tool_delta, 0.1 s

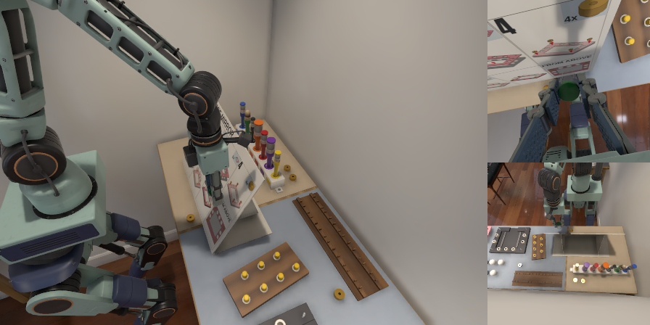R -77 520 418, 1 100 -1, 42 -1 -91, 27. Base. Camera 714, 0 70 71, 100 0 0

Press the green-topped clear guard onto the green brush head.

R524463462501500496489 B500500500
